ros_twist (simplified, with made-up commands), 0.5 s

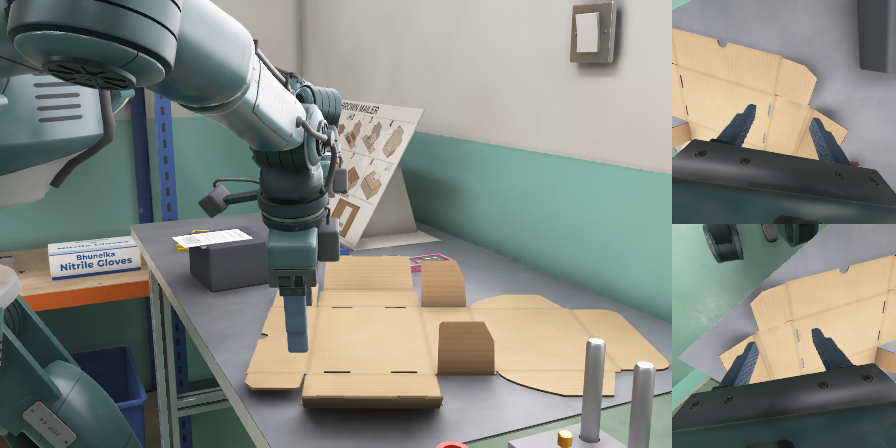R 381 -91 87, 2 25 -97, 2 97 25, 75. L 392 223 88, 0 -24 -97, 3 97 -24, 75. Base. Camera 429 -825 358, -1 97 -22, 100 1 -1

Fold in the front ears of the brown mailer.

right_twist: {linear: {x: -0.050, y: -0.001, z: -0.118}, angular: {x: -0.05, y: 0.00, z: -0.01}}
right_gripper: {position: 0.075}
left_twist: {linear: {x: -0.049, y: 0.005, z: -0.117}, angular: {x: 0.05, y: 0.00, z: 0.00}}
left_gripper: {position: 0.075}
cmd_vel: {linear: {x: 0.000, y: 0.000}, angular: {z: 0.000}}
